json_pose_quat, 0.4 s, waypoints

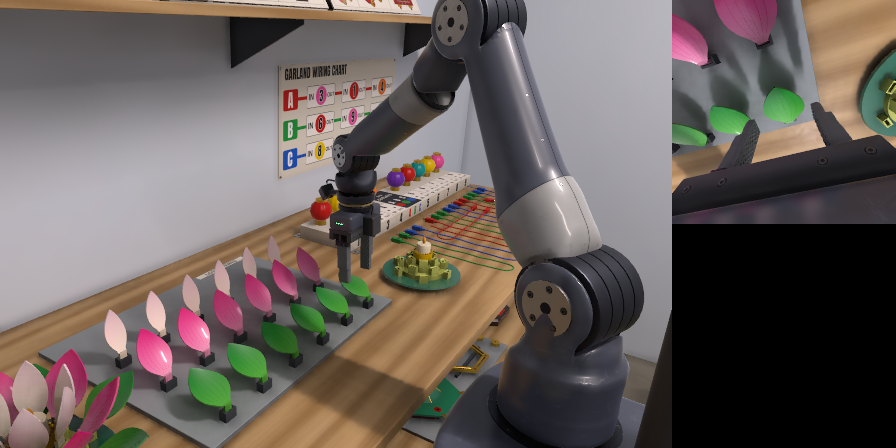R 473 -174 80, -6 0 -100, 2 -100 0, 67. Base. Camera -26 664 525, 51 -79 -34, -83 -56 4
{"arm": {"position": [0.473, -0.174, 0.080], "rotation": [0.001, -1.000, -0.011, 0.028], "gripper": 0.067}, "base": [0.000, 0.000, 0.000]}

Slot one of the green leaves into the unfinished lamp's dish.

{"arm": {"position": [0.473, -0.176, 0.042], "rotation": [0.001, -1.000, -0.013, 0.027]}}
